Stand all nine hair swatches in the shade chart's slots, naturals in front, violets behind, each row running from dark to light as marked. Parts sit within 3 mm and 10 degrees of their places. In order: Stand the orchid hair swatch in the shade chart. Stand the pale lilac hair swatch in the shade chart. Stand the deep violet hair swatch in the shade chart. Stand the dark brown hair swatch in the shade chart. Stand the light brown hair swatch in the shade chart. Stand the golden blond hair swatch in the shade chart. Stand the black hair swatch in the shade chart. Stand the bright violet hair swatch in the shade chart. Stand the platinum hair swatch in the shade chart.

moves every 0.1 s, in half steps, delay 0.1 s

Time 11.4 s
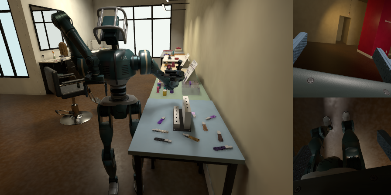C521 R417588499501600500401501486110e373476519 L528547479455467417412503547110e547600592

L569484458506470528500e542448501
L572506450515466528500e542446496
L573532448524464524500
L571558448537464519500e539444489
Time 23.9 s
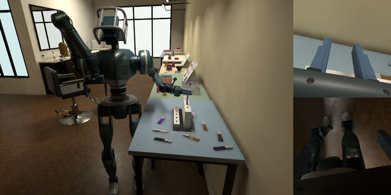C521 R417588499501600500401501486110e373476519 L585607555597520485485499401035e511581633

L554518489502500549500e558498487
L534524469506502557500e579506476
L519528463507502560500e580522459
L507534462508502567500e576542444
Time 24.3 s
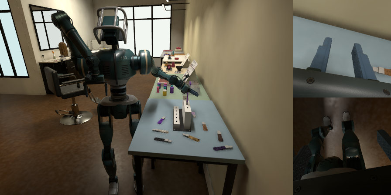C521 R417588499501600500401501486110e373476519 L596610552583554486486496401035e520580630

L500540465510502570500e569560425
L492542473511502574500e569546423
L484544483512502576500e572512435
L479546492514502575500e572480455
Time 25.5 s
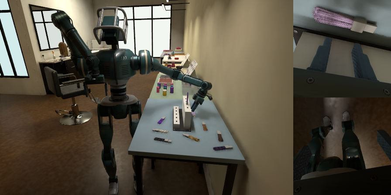C521 R417588499501600500401501486110e373476519 L584640546459591505488500401035e558580600

L498508501500500500500
hold
hold
L500500500
L496508502
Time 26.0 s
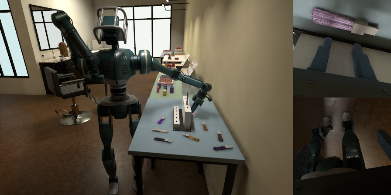C521 R417588499501600500401501486110e373476519 L584642546458591505488500401035e558581599

L494518501498498501500
L491524500
L490528502501498502500
L492524501
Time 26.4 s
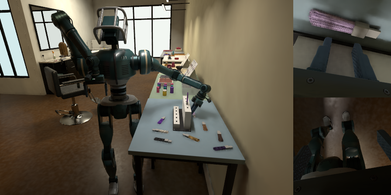C521 R417588499501600500401501486110e373476519 L583645547458591504489499401035e557582600

L496514500
L504506500
L517502499
L529500496
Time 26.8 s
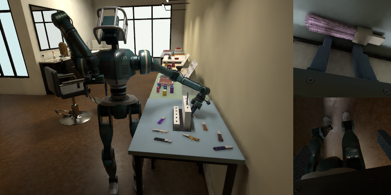C521 R417588499501600500401501486110e373476519 L582649547457590504490500401035e556583599

L537500494
L546498495
L549500496
L546500495
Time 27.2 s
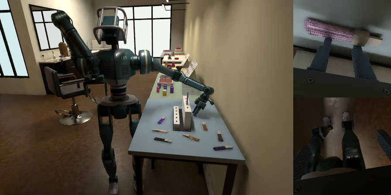C521 R417588499501600500401501486110e373476519 L590649546457590504490500401035e560582593

L543500494499500498500
L533500496
L519498498
L506492499
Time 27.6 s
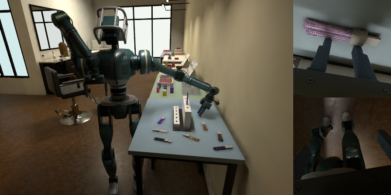C521 R417588499501600500401501486110e373476519 L599649545457590504490499401035e564580586

L496488502
hold
L498498501
hold
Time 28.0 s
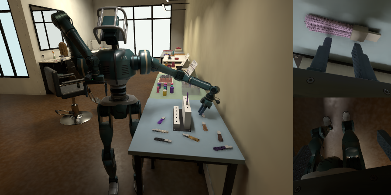C521 R417588499501600500401501486110e373476519 L599647545458591504489500401035e564579587

hold
L502484499500498500509
L504464498499494498500
L505444498500476496500
L504434498503458492500
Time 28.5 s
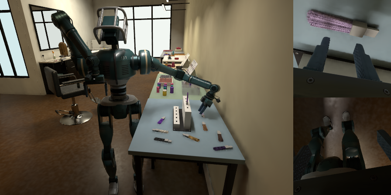C521 R417588499501600500401501486110e373476519 L600643545458591503492499400044e564578588

L500452500502444490500
L496478502500434491500
L498502501499430492500
L504516498498430495500e464530532
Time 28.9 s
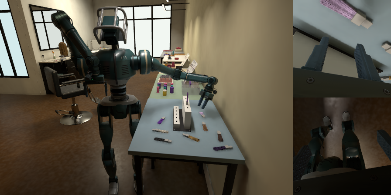C521 R417588499501600500401501486110e373476519 L600633545467594488532500405044e559580597

L512522497497430499500
L518524496496430502500
L524522496495430502500
L526514495494432505500
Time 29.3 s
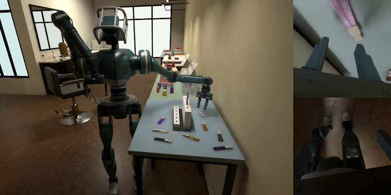C521 R417588499501600500401501486110e373475519 L602637544480594472576497436044e552587602

L523498496493434508500
L515486495493438508500
L503504492495458504500
L494528487498482501500
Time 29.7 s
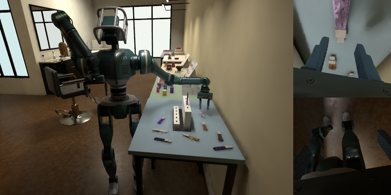C521 R417588499501600500401501486110e373475519 L607637543493591459598499481044e546593603

L495534489498494501500
L498524495
L499514498
hold
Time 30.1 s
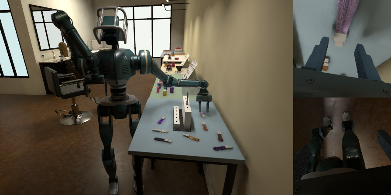C521 R417588499501600500401501486110e373475519 L606643541496590457600500490044e544596602

hold
L500498500
L500500500
L498506501502498499500
L496514502502494499500
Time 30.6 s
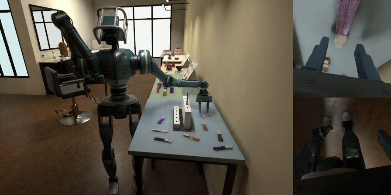C521 R417588499501600500401501486110e373475519 L606644541496591458600500490044e544596602

L494518501500492500500
L495520498500494500500
L497518497
L499512498500498500466
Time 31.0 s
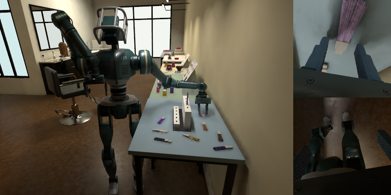C521 R417588499501600500401501486110e373475519 L605648541498591458600500495044e542598602

hold
L500502500
hold
hold
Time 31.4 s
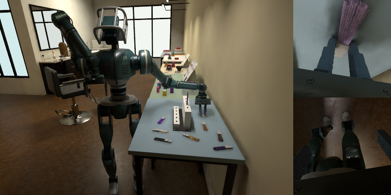C521 R417588499501600500401501486110e373475519 L605649541498591458600500495022e541599602

hold
hold
L500484500499504498500
L501464497495512494500
L503448492486528482500
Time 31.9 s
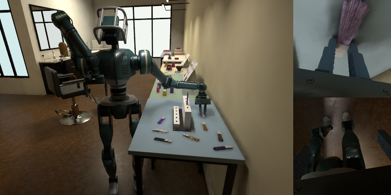C521 R417588499501600500401501486110e373475519 L605648541498591458600499494021e541598602

L506436489479542472500
L509432485475546465500
L510432482475548459500
L509432481477546453500
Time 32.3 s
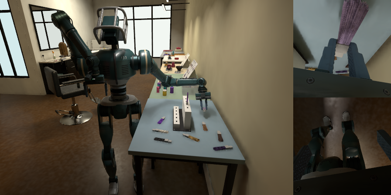C521 R417588499501600500401501486110e373475519 L607634539502584446592477469021e540597605

L508434479480542450500
L509436476485536443500
L508436474490530439500
L506438473498526437500
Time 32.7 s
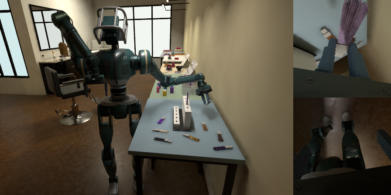C521 R417588499501600500401501486110e373475519 L609619534513572432562440449021e538598606

L503442472505520434500
L500446471514512433500
L498452470523506435500
L495456469531502438500
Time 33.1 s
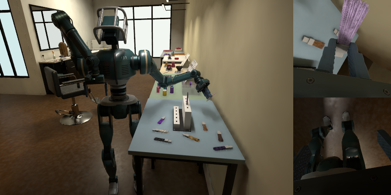C521 R417588499501600500401501486110e373475519 L610606528537563432517423438021e534599609

L491458471535498441500
L487462471540494443500e523494488
L482466471544492447500e537492475
L478466470548488450500e555480466
